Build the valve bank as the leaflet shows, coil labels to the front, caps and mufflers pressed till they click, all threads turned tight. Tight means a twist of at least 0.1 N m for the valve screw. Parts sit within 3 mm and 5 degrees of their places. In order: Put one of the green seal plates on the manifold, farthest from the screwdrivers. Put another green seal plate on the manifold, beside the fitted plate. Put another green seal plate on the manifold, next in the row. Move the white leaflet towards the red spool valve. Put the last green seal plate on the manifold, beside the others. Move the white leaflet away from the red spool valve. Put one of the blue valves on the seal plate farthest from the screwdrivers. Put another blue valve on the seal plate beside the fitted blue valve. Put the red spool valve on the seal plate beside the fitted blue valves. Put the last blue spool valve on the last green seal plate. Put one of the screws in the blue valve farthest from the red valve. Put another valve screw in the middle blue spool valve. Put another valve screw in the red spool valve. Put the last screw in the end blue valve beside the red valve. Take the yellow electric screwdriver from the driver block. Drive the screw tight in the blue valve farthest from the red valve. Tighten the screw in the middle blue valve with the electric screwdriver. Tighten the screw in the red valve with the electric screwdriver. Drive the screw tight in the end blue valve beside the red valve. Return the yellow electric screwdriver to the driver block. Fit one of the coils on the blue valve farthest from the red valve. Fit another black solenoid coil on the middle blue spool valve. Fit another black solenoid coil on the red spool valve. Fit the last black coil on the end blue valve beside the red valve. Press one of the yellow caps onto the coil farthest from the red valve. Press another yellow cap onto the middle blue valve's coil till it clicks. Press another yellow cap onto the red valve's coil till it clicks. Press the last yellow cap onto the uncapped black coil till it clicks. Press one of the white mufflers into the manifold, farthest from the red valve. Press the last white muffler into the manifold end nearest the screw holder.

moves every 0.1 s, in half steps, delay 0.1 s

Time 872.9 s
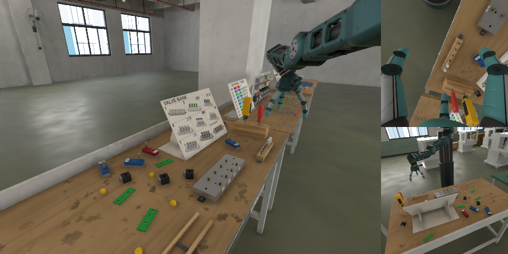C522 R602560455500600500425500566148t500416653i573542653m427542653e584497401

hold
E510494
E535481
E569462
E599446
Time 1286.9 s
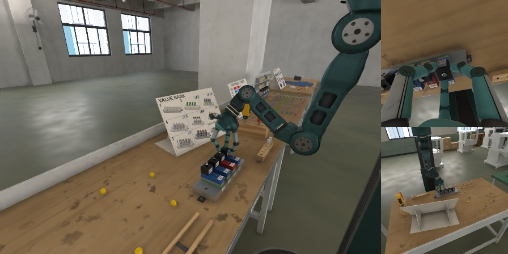C522 R537597437499600499599501516031t500475652i518510652m478513652e601571405

Ri486491493m515487492
Ri486491493m515487492
Ri487491493m515487492
Ri487491493m515487492
Ri487491493m515487492
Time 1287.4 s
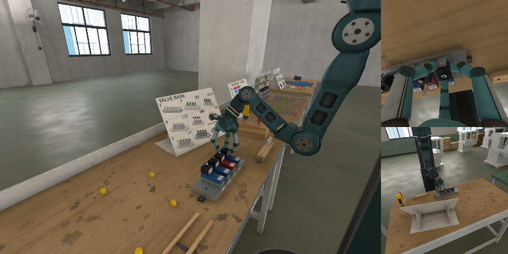C522 R537597437499600499599501516031t500475652i518510652m478513652e601571405

Ri487491493m515487492
R500500500i487491493m515487492
Ri487490493m515487492
Ri487490493m515487492
Ri487490493m515487492
Ri487490493m515487492
Ri487490493m515487492
Ri487490493m515487492
Ri487490493m515487492
Rt500510496i491493495m511490495
Rt500503499i497498499m503497499
Rt500499500i501500500m499500500
Rt500499500i501501500m499501500
Rt500498500i501501500m499501500
Rt500498500i502501500m498501500
Rt500495500i506503500m496502500
Ri506504500
Rt500499500m499501500
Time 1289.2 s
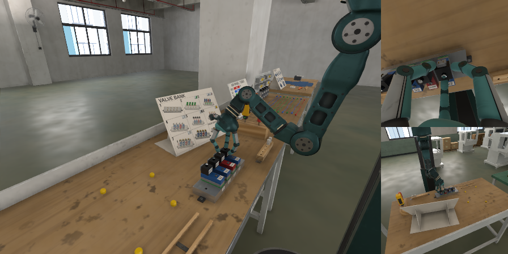C522 R537598437499600499599501516040t500470653i522512652m474515653e601571405

hold
R500494500
R500478500
R500466500
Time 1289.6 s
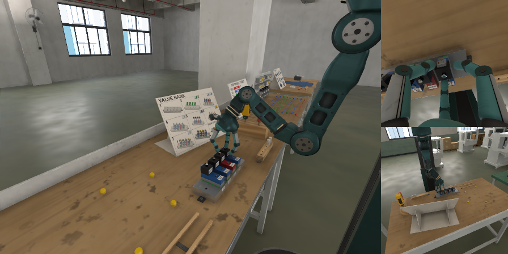C522 R537597437499600499599501516045t500469653i526515652m473516653e601571405

R500476500
hold
hold
R499496497t500501500m501499500
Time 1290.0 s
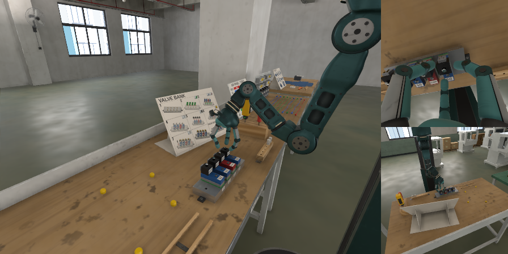C522 R537593437499600499599501516045t500469653i526515652m473516653e599571407

R495482493500498500500t500505500i496498501m505497500
R485466485500492500500t500505500
R464456462500482500500t500502500i499499500m501499500
R443456438500472500500t500505499i495497498m506497498
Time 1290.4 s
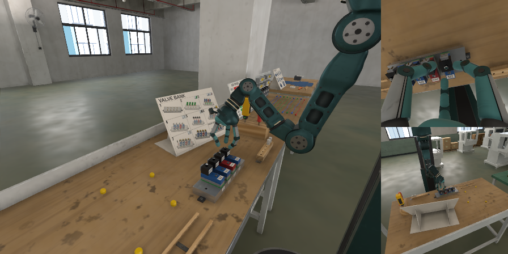C522 R536589435499600499598501518038t500473653i524514653m476514653e597570408

R430468424500468500500t500501500i498499500m501499500
R427480421500468500500
R428492419500468500500
R427498421500468500500
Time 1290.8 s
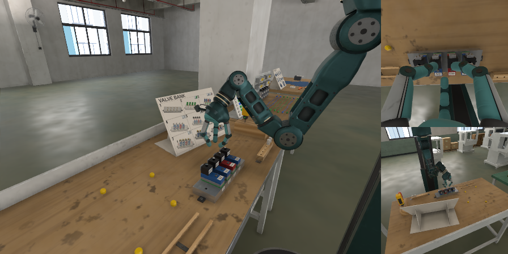C522 R522582420499600499592501540033t500475652i522512653m479512653e585567409

R427506421500472500500
R426514420499474502500
R427522421499476502500
R430530424499476502500
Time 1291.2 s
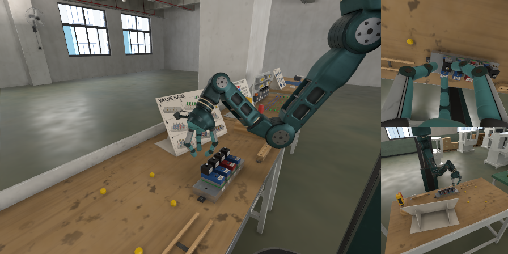C522 R506583403500600500581500559034t500475653i522513653m478513653e573563404

R432542428499480502500
R435554432499482502500
R445570442499486502500
R456580455499488502500
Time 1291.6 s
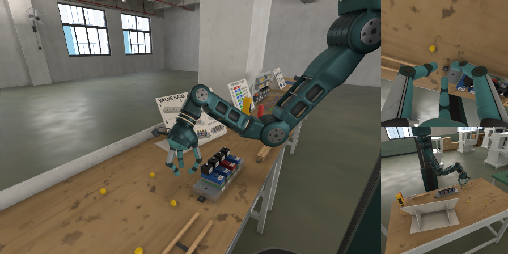C522 R491591386501600500571499571034t500475653i522513653m478513653e565558398

R473576474
R490562490
R498542499
R499522502
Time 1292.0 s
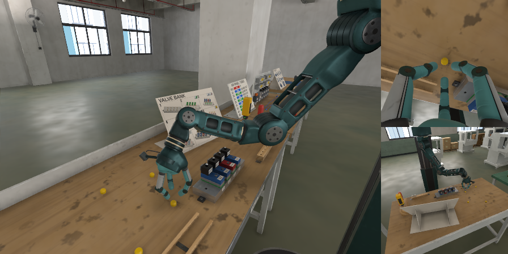C522 R485606379501600500567499575034t500475653i522513653m478513653e562557395

R499510502
hold
R502502501
hold
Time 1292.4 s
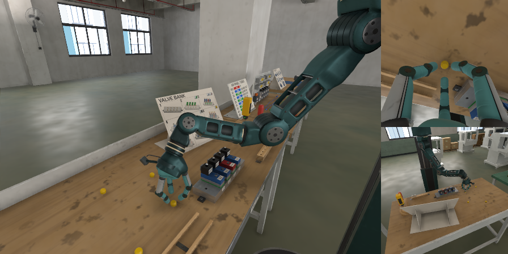C522 R485609380500600500567500575034t500475653i522513653m478513653e562557396

hold
hold
R502510501500498500500
R501520503
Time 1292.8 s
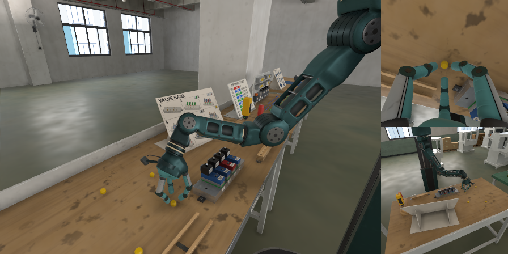C522 R485610380500600500567500575034t500475653i522513653m478513653e563557396

R501526503501498498500
R502526501
R500522500
R500516500
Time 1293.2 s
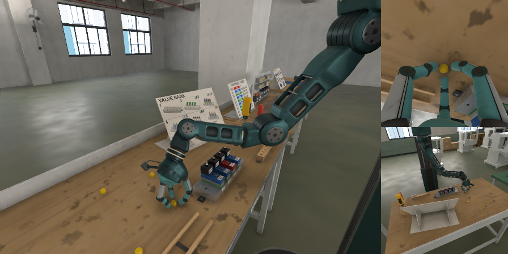C522 R485615380501600500566499575034t500475653i522513653m478513653e563557396

hold
hold
Ri501500500
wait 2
Rt500505500i495497500m505497500
hold
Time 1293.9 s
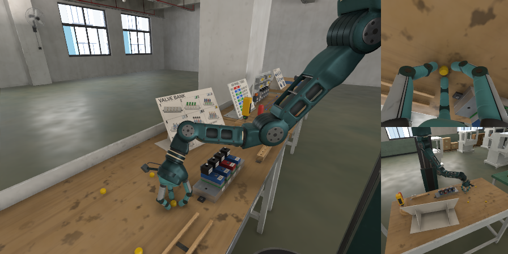C522 R485616380500600500566500575033t500475653i522512653m478513653e562557396

Rt500505500m505497500
R500502500t500505500i495497500m505497500
Rt500505500i495497500m505497500
Rt500505500i495497500m505497500
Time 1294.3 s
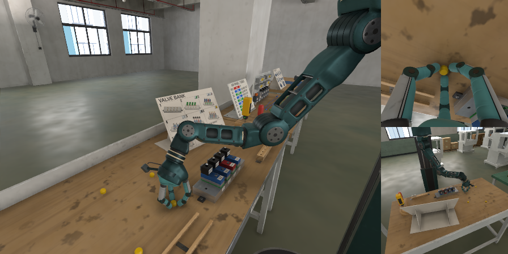C522 R485616380501600500566500575021t500481653i516509653m483510653e562557396

Rt500501499i499499499m502499499
Rt500504498i495497497m506497497
Rt500507496i491495494m510495494
Rt500509496i488493494m512493494
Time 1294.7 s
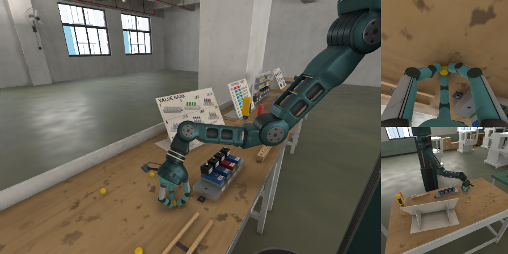C522 R485616380501600500566499575016t500483652i514508652m486508653e563557396

hold
hold
R502480501
R503456504i490494494
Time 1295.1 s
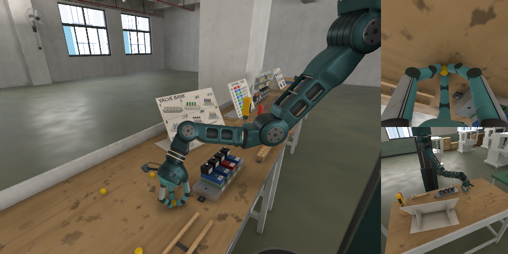C522 R485616380501600500566499575015t500484652i513508652m486508652e563557396

R510426510502502501500
R523406520502504501500
R540404531500504500500
R552414543500506500500
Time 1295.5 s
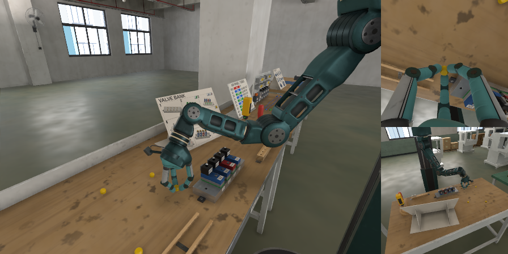C522 R489599383499600501567500574015t500484652i513508652m486508653e564558396

R565432552500508500500
R574444560502510501500
R580464565502514501500
R580482565501514498500
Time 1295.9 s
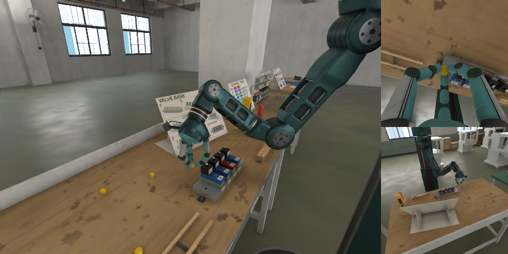C522 R503585395497600501572501570015t500484652i513508652m486508653e572563401

R561506550501512498500
R538524530501508498500
R517526514
R504520505
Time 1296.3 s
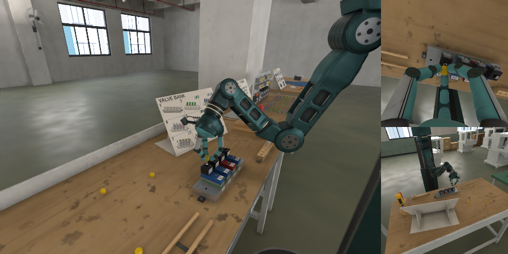C522 R515587404498600501577501564015t500484652i513508652m486508653e582567403

hold
R500504500
hold
Ri491494495
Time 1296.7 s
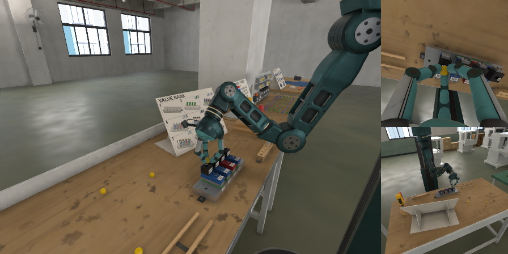C522 R515589404498600502577500564015t500484652i513508652m486508653e584568403

hold
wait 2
R499500502
R497502501m511492493
R497504501
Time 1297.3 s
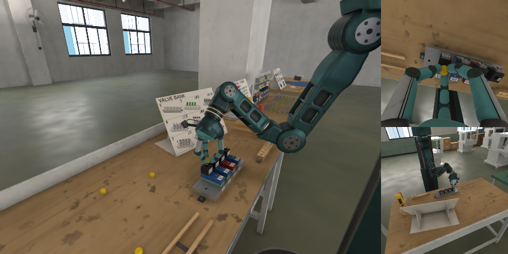C522 R515589404498600502577500564015t500484652i513508652m486508653e584568403

R499506502
R500508500i491494496m510493494
R500508500m510493494
R500508500m510493494
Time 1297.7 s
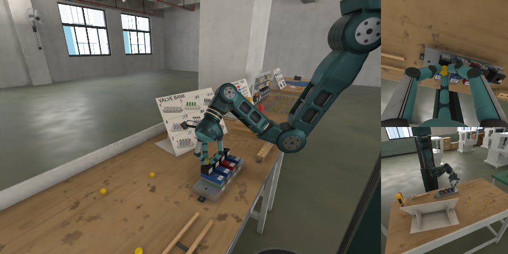C522 R515591404498600502577500564015t500484652i514508652m486508652e584568403

R500510500i490494495m510493494
R500508500m510493494
Rm510493494
Rm510493494
